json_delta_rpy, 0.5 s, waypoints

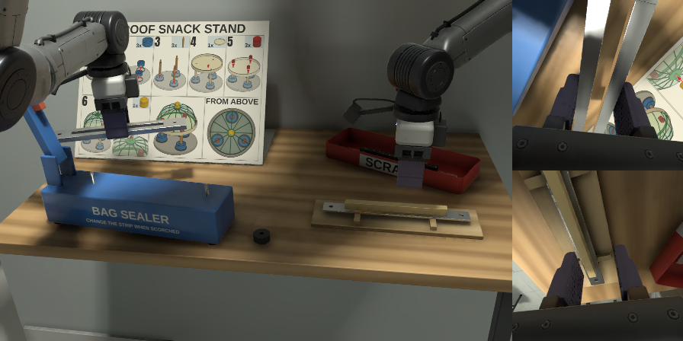R -61 -191 78, 0 0 -100, 69 -72 0, 38. L 322 171 127, 0 0 -100, 93 -37 0, 41. Base. Camera -597 407 488, 77 -44 -45, -52 -85 -5

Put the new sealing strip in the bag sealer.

{"right": {"position": {"x": -14.0, "y": 15.5, "z": 0.0}, "rotation": {"roll": -0.1, "pitch": 0.0, "yaw": 3.3}}, "left": {"position": {"x": -0.4, "y": 0.7, "z": 0.3}, "grip": 0.35}, "base": {"forward": -0.2, "left": -0.1, "turn_left": 0.0}}
